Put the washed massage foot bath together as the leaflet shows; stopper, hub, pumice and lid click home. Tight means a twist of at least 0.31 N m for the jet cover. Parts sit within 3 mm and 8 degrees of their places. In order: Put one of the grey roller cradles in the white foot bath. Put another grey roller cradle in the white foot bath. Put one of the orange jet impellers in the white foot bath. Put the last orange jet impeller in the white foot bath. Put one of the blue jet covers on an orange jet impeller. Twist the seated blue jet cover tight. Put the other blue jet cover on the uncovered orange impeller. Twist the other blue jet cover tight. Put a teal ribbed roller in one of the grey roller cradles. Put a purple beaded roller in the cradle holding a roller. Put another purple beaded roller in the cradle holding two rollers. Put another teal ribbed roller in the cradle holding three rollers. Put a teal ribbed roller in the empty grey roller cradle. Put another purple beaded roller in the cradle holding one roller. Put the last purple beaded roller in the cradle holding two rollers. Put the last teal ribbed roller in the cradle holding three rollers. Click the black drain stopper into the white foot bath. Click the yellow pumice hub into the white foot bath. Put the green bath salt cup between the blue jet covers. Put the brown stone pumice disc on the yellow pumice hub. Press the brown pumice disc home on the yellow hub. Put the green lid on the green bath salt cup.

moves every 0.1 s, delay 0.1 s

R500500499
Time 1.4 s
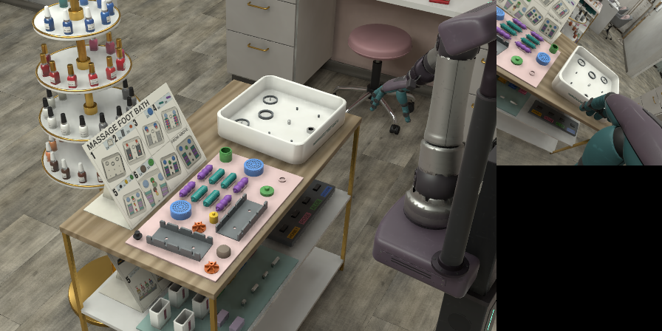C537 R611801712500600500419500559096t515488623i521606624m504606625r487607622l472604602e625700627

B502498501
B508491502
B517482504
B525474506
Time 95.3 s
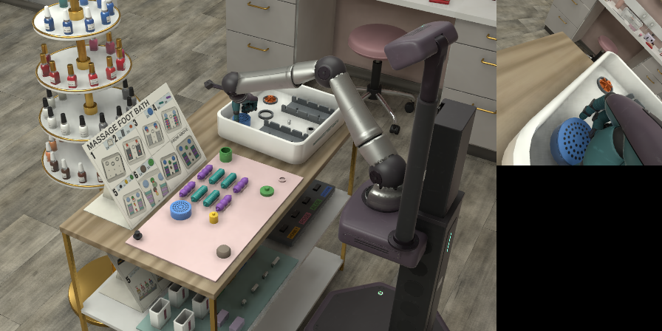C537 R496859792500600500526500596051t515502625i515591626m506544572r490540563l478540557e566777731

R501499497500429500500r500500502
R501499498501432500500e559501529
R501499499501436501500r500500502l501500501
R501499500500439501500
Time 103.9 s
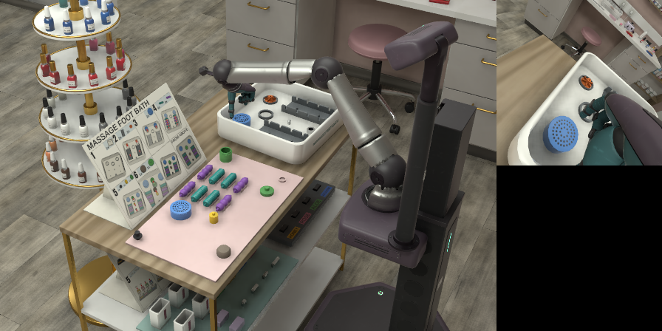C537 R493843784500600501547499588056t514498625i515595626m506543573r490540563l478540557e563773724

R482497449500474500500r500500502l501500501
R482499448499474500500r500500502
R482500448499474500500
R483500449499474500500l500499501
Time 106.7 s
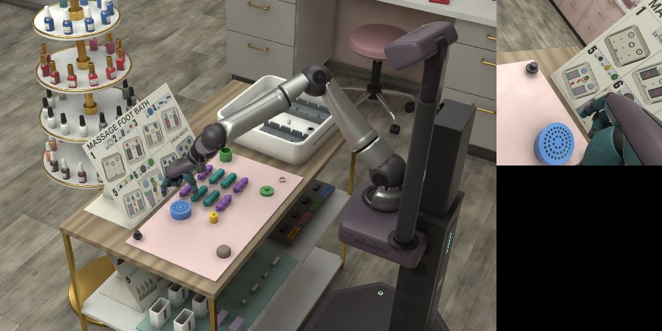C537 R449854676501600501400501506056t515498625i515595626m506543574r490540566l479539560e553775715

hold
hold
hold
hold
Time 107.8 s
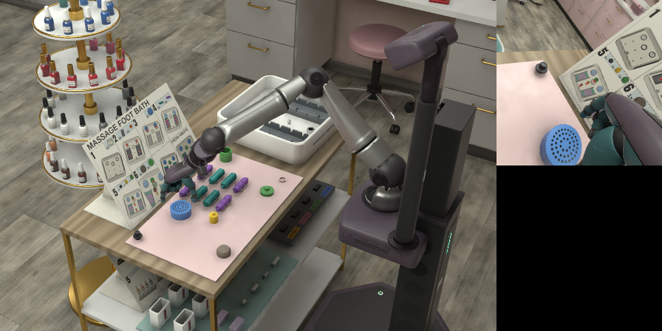C537 R449856675501600500400501501056t515498625i515595626m506543574r490540566l479539560e552777716

R506518498500499501500
R506524498
R504524499
R502516500
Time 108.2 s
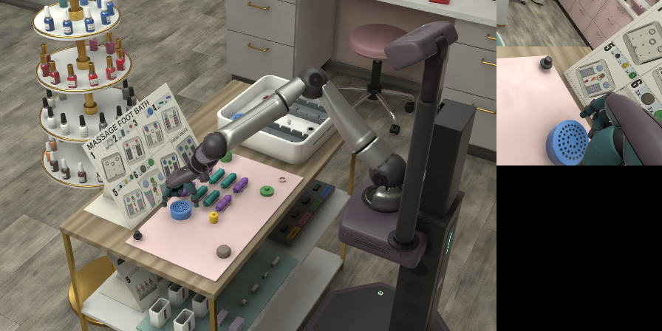C537 R450861674500600500400500500056t515498625i515595626m506543574r490540566l479539560e551777716

R502509501
hold
hold
hold
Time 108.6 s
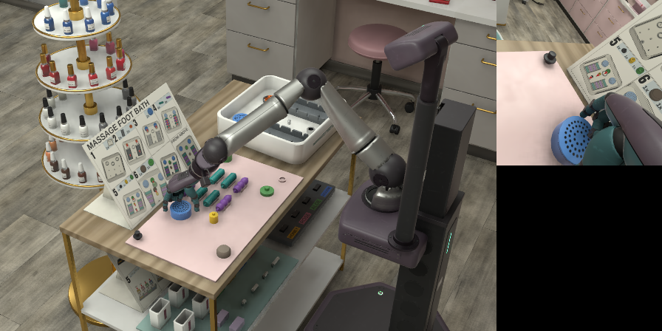C537 R450865674500600500400500500056t515498625i515595626m506543574r490540566l479539560e550778715

Rt500504500i500498500
hold
Rt500504500i500498500
Rt500504500i500498500
Rt500504500
Rt500504500i500498500
Rt500504500
Rt500504500
Ri500498500
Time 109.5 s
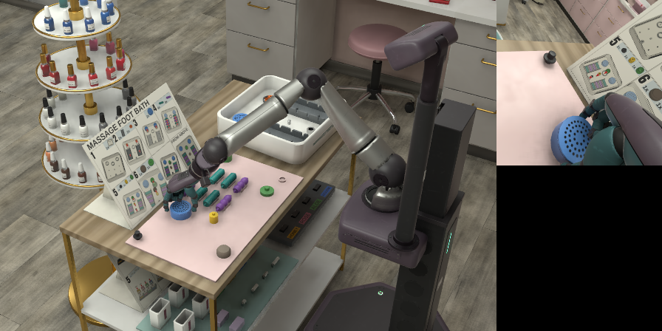C537 R450865674500600500400500500044t515507625i515590626m506543574r490540566l479539560e550778715

Rt500503500
Rt500503500
Rt500498500i500502500
Rt500504500i500497500r500500499l500500499
Rt500510499i501490500m500500497r500500497l501500497
R501497500t501516499i501485500
R501486501m500500497r500500497l501501497e503500504
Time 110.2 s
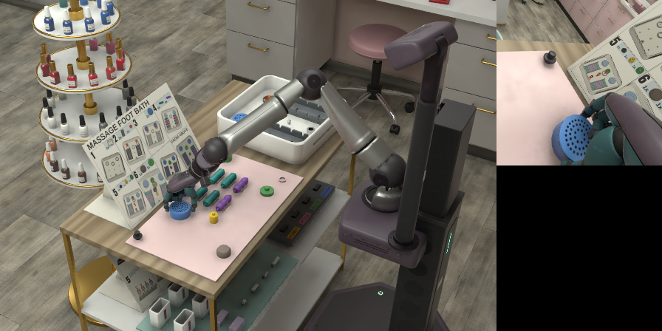C537 R450865674500600500400500500040t515511625i515588626m506543573r490540565l479539558e550778715

R503472505t501515498i501485499m500500497r500500497l501500497
R508460517i501484499m500500497r500500497l500500498
R515454532m500500497r500500497l500500498
R521458546m500500497r500500497l500500498e537486527
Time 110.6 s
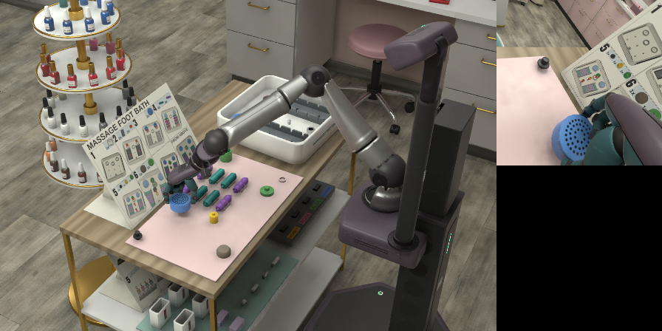C537 R451857677500600500400500500039t516511624i515587626m506543569r490540560l479539555e553776717

R525465556e541489532
R528474562t500516499i501485500m500500497r500501498l500501498e542494534
R529480565
R530485566
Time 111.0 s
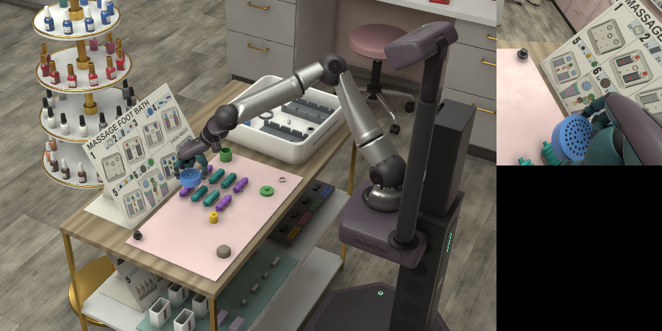C537 R459846694500600500400500500039t515512624i515588626m506544565r491540558l479540552e566772726

R530487566t501515498m500501498r499501499l500501499
R530490567e541508531
R530492567
R530494568m500501500r500502499l500501500
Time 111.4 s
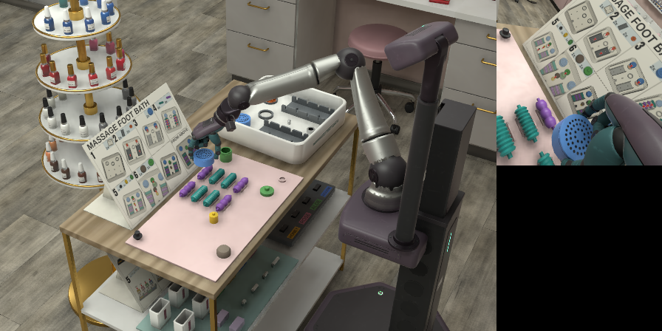C537 R469842715500600500400500500039t515512624i515588626m506544563r490541556l478541551e580772735

R530495568
R530496568e536518526
R530497567e534521526
R530498568
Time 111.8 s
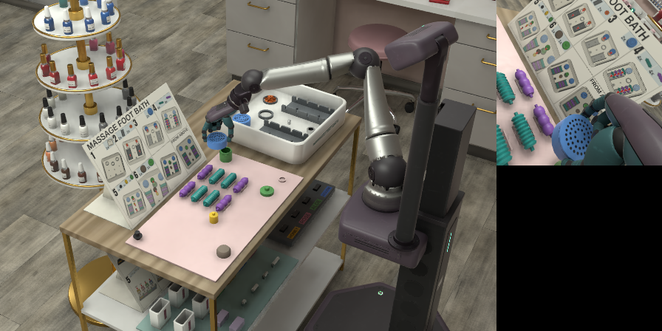C537 R479841736500600500400500500040t515512624i515588626m506545563r490543556l478542551e593776743

R530498567
R530499567500499500500
R530499567e524525518
R530500567e521526517
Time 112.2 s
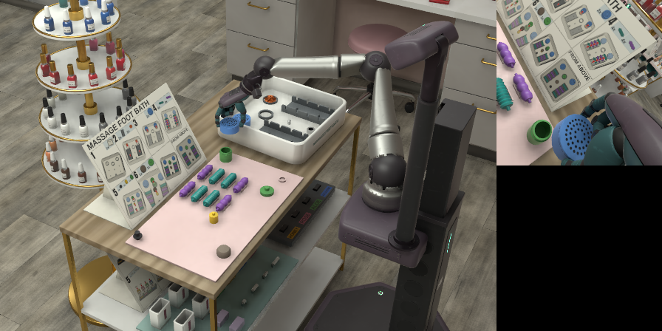C537 R489840758500600500400500500040t515512624i515588626m506545563r490543556l478542551e603783750

R530501567e517525515
R530502567e514524513
R530502567e510524512
R530502567e506524512
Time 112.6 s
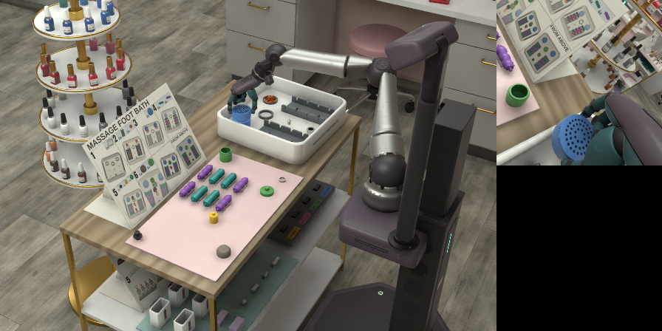C537 R499841779500600500400500499040t515512624i515588626m506545563r490543556l478542551e610791755

R530503567e501523511
R530504567e497523510
R530506566e491523510
R529507566e485524509
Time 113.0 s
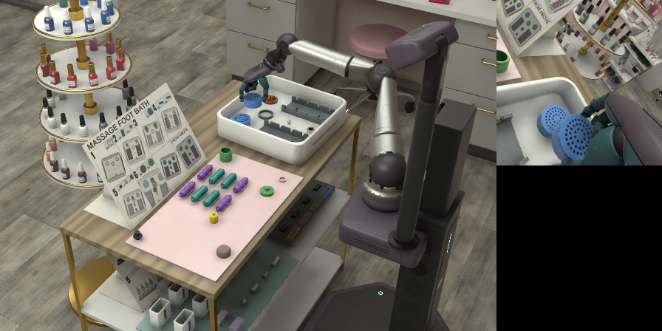C537 R509842801499600500400499499040t515512624i515588626m506545563r490543556l478542551e612798758

R529509565e478524508
R528513564e471525506
R527517560e463525504
R522521546e466522504
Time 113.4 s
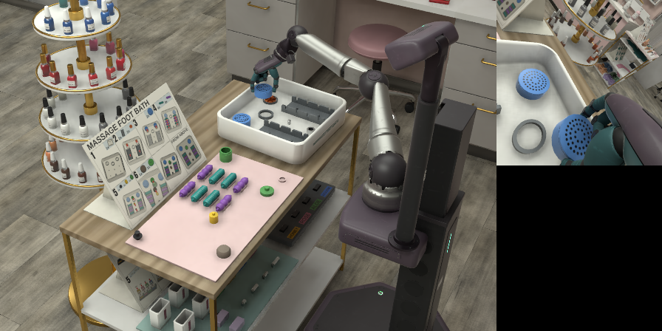C537 R518845822499600499400499499040t515512624i515588626m506545563r490543556l478542551e606806761

R515523531e474520502
R509517516501500499500
hold
hold
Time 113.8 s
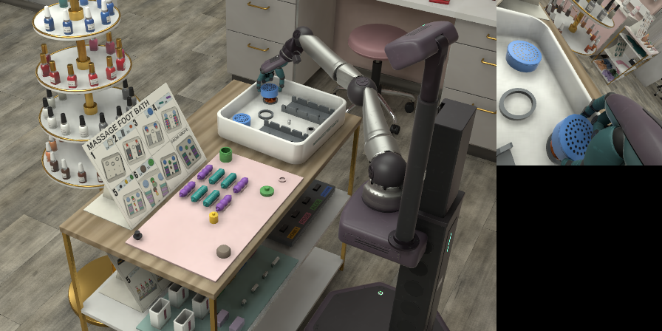C537 R523852832500600499400500499040t515512624i515588626m506545563r490543556l478542551e597813762

hold
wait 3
R500499498
R499498497
hold
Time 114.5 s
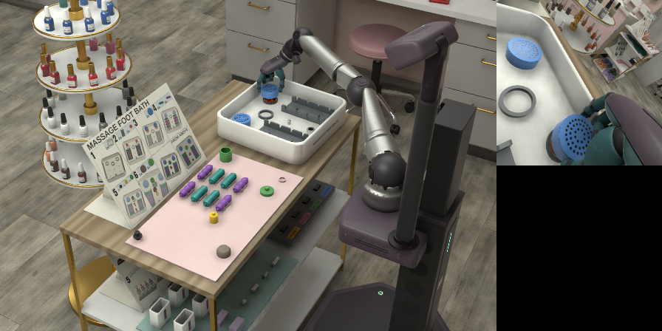C537 R524853833500600500400500499040t515512624i515588626m506545563r490543556l478542551e597813762

hold
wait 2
R502500499
R503501499
R504502499
